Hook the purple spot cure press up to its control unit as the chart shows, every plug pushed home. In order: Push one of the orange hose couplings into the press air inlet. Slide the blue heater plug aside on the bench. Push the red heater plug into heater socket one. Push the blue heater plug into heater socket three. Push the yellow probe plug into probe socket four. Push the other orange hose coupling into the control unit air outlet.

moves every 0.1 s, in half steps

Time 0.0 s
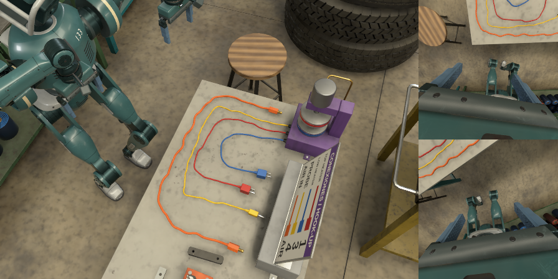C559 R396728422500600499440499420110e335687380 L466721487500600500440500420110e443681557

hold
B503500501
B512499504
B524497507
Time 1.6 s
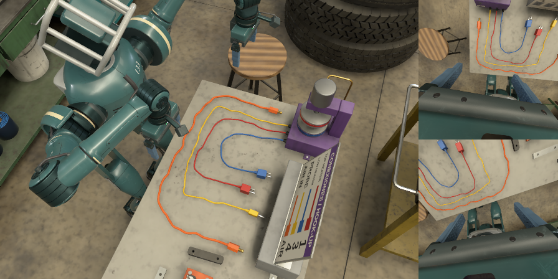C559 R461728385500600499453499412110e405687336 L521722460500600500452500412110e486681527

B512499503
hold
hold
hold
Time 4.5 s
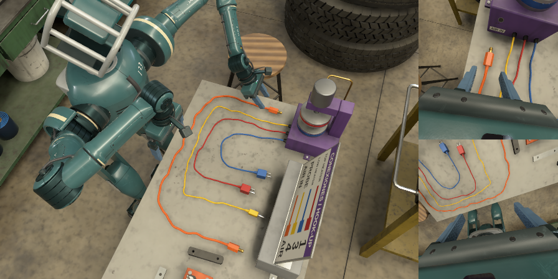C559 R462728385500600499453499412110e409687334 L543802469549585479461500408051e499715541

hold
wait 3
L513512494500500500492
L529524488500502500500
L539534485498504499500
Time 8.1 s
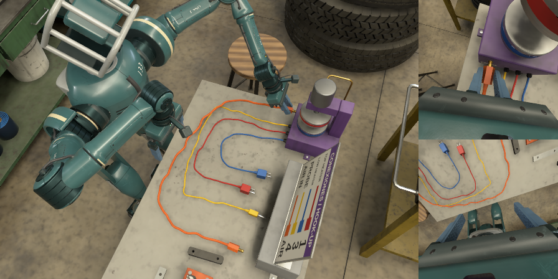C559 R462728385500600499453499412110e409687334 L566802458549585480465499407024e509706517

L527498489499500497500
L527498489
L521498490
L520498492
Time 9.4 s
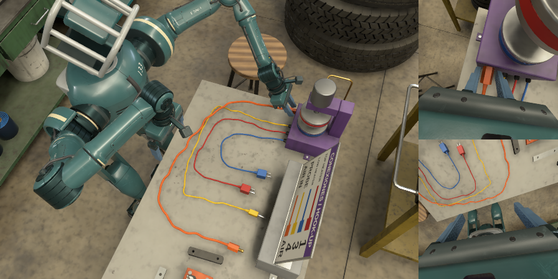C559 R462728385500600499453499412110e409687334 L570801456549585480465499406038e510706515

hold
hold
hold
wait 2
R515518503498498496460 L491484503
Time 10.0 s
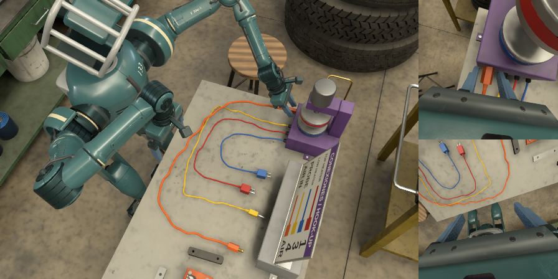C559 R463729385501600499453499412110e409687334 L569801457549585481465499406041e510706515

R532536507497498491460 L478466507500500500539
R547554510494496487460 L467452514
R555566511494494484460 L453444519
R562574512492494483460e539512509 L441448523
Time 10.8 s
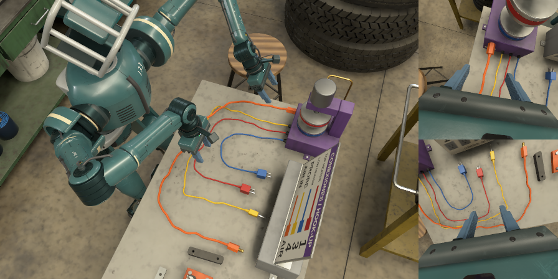C559 R488758390524597490461500408050e425693338 L547782466549585480464499407080e495697535

R568576514492494480500 L468484512e478496526
R568576514493494481500 L484494506e489498512
R566576513493494481500 L496498502e496496502
R566574513494494479500 Le499496497
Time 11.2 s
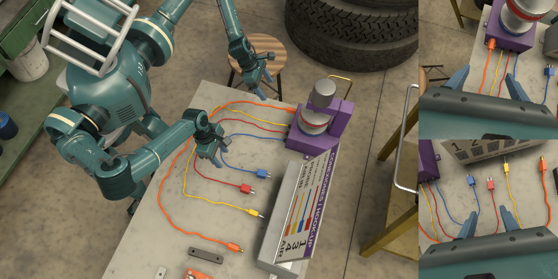C559 R502775393537592487465500406050e437699343 L544780467549585480465499406080e492697539

R566574513493494478500
R566574513492494480500
R565574515492494483500
R563570513496496488500
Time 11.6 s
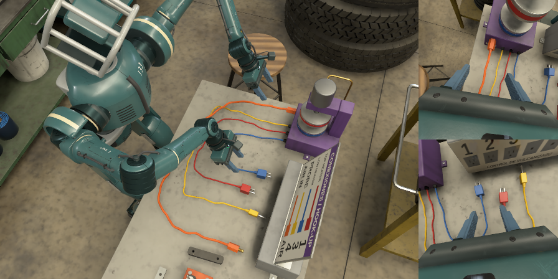C559 R516791396549586484470500405050e447709350 L544780467549585481465499406080e492696538

R557566512
R544552510499500497500
R530534506
R515516503
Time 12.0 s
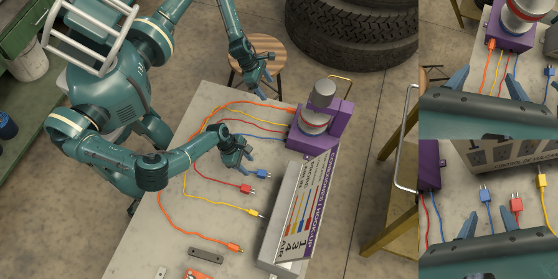C559 R525800398551585484470500405050e454718356 L544780467549585481465499406080e492696538

hold
hold
hold
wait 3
R518510495500500500494
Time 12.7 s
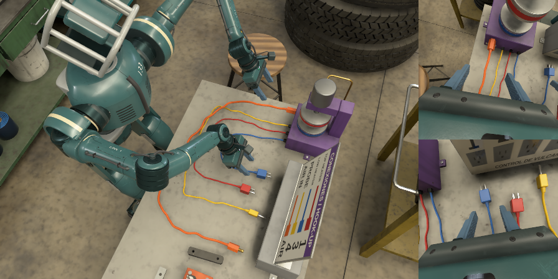C559 R525801398551585484470500405050e454719356 L544780467549585481465499406080e492696538

R536522490500498500500
R547534488498496499500
R549538487
R537534491
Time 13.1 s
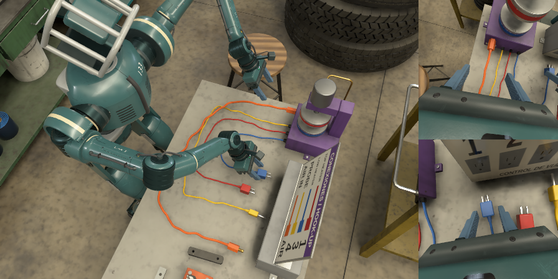C559 R536808395552584484472499404044e457726360 L544780467549585481465499406080e492696538

R523528494500500500460
R512518496500500500460
R504508498500500500465
hold
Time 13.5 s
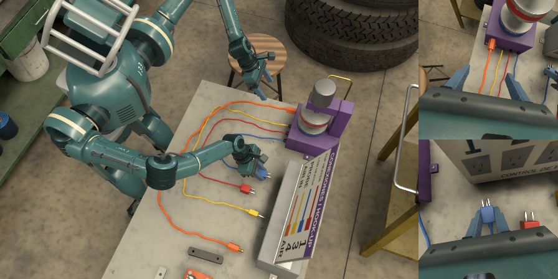C559 R538811395551584484472499404026e458730362 L544780467549585481465499406080e492696538

hold
hold
R506488513
R513478531
R520482552
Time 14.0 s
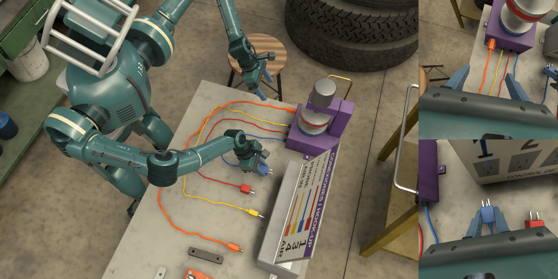C559 R540808399551584484472499404026e459729364 L544780467549585481465499406080e493696538

R524496562
R520512549
R511520527500500500524
R503514509
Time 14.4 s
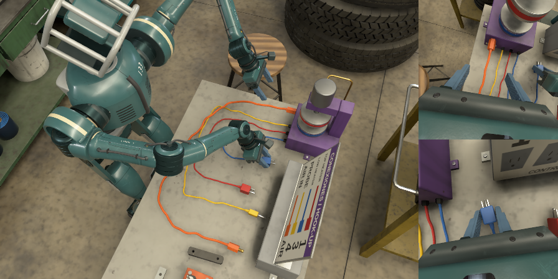C559 R543811408551584484472499404036e462733373 L544780467549585481465499406080e492696538

R501504503
hold
hold
hold
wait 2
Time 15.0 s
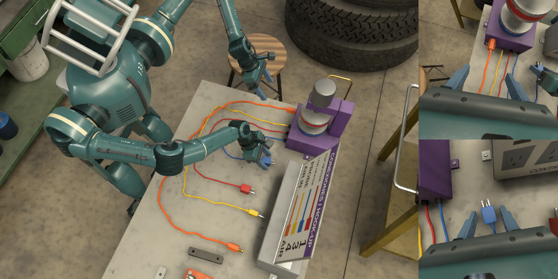C559 R543811408551584484472499404050e462733374 L544780467549585481465499406080e492696538

R491482503
R477464506
R463446504
R451442494500502500500
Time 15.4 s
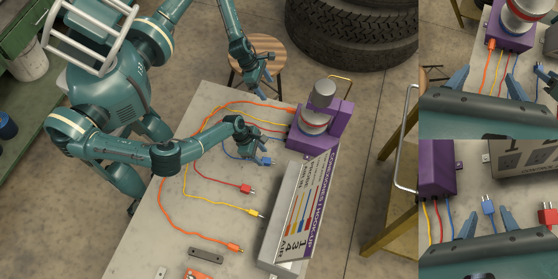C559 R537802409552584484472499404050e461727370 L544780467549585481465499406080e492696538

R441462470500504500500
R435488447500508500500e470460441
R432500433500510500500e465466438
R433504431500510500500
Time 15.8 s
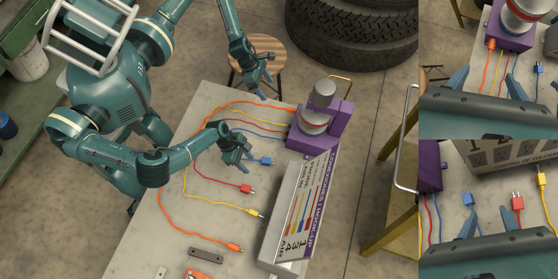C559 R523799398551584481466500406050e455717358 L544780467549585480465499406080e492696538

R435504435500510500500
R442504439500508500500
R455504453499506502500
R471504468501504503500
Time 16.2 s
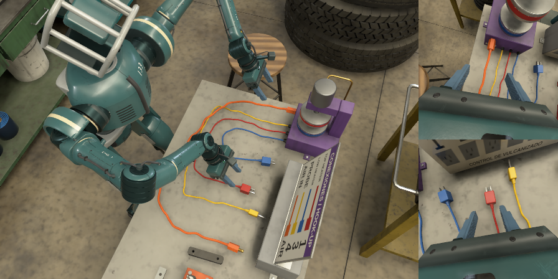C559 R511800386550584479461499408050e447715347 L544780467549585481465499406080e492696538

R486502486
hold
hold
R500500500
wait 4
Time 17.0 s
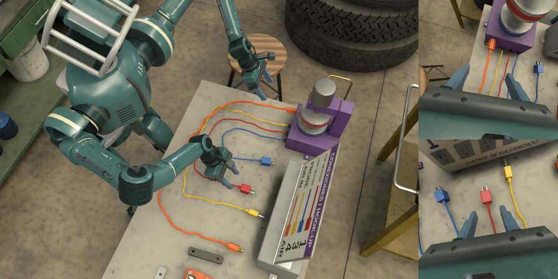C559 R510800385549584479461500408050e445714345 L544780467549585481465499406080e492696538

R516512494500500500494
R532524488
R541536482
R544540481
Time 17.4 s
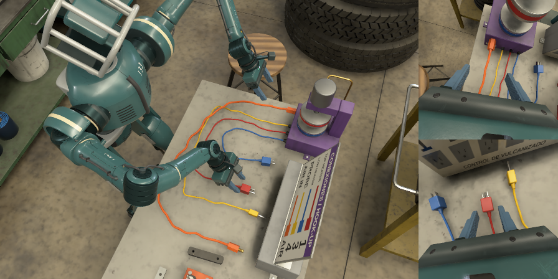C559 R516805382549585479461500408044e447718346 L544780467549585481465499406080e492696538

R533536486
R520528492500500500460
R511518495500500500460
R506506499500500500465
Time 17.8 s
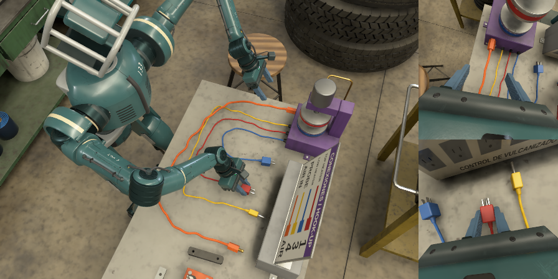C559 R522811380549585479461500408027e450724348 L544780467549585481465499406080e492696538

R500502500
hold
hold
R500478500500498500500
R505454503500496500500
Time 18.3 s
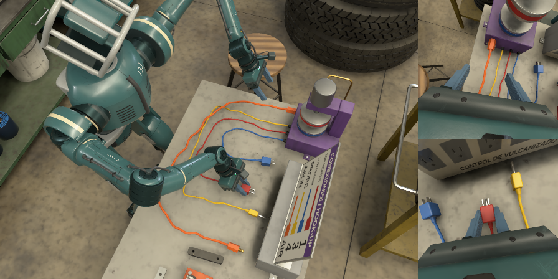C559 R521810380549585479461500408026e449723348 L544780467549585481465499406080e492696538

R531446518500496500500
R558460536
R574478547500498500500
R575492550
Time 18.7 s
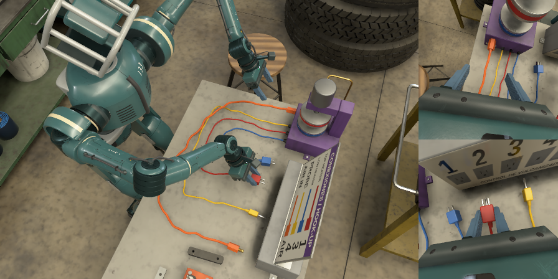C559 R532801387549585480463499407026e454721355 L544780467549585481465499406080e492696538

R560498540
R543500526
R523500513
R507500504500500500500
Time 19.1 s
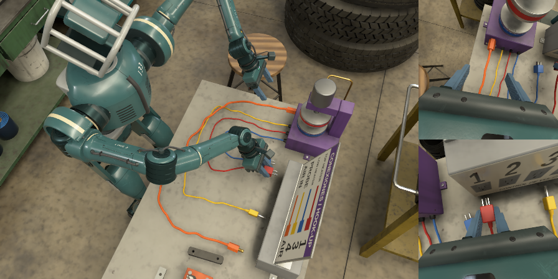C559 R542801394550585480464500407026e459725364 L544780467549585481465499406080e492696538

hold
hold
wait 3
R512498496
R524498492498498499500
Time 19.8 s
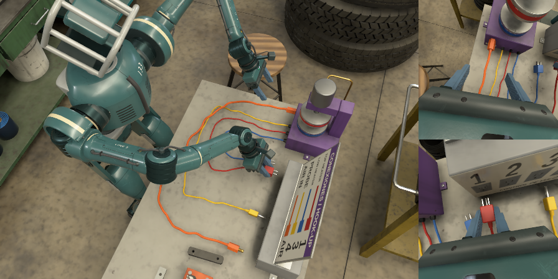C559 R543800393549585480464500407026e459726364 L544780467549585481465499406080e492696538

R526500493
R519500493
R517498492
R517500492
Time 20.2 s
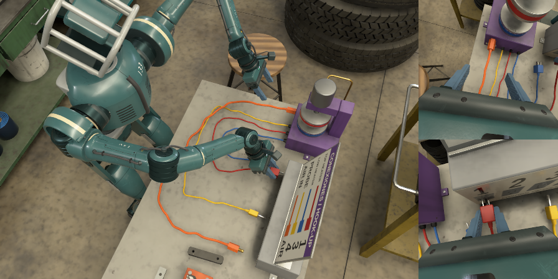C559 R548800392550584480465499406026e460728367 L544780467549585481465499406080e492696538

R520500492
R523500491499500497500
R524500489
R525500488499500497500
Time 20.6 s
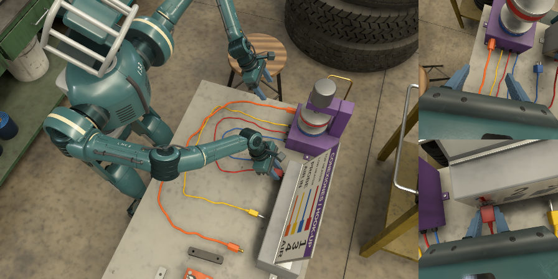C559 R551800391550584480464499407026e461730369 L544780467549585481465499406080e492696538

R524500489
hold
hold
R505500496
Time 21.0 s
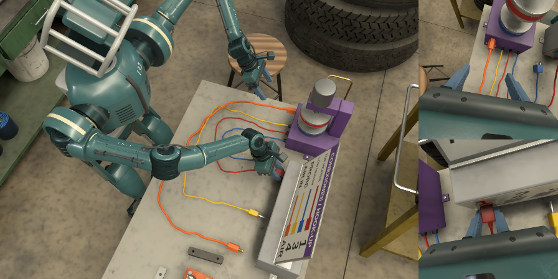C559 R552800390550585480464499407026e461731370 L544780467549585481465499406080e492696538

R498500499
R497500501
R497500501500500500500
hold
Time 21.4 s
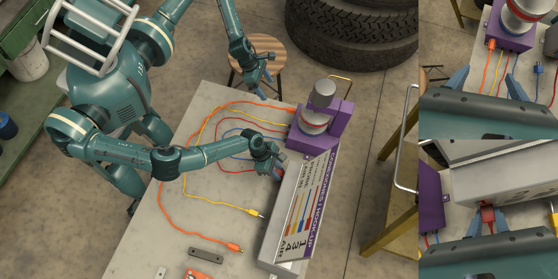C559 R552800390551584480464500407026e461730369 L544780467549585481465499406080e493696538

hold
R500500500500500500520
hold
hold
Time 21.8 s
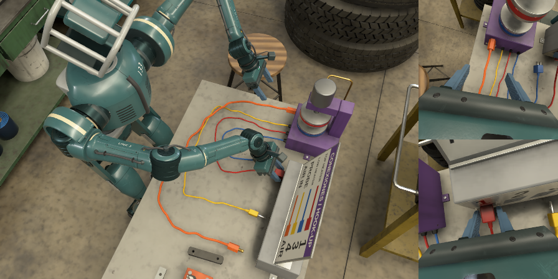C559 R552800390550584480464500407040e461730369 L544780467549585481465499406080e492696538

hold
hold
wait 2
R491482503
R479464510500500500504
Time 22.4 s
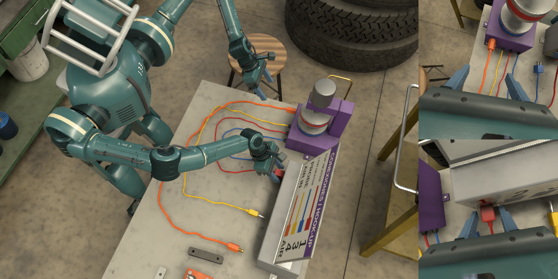C559 R551799391550584480464500407046e460729368 L544780467549585481465499406080e492696538

R464452524500498500500
R453454541500494500500e487444487
R448472559500490500500
R446500570502488501500
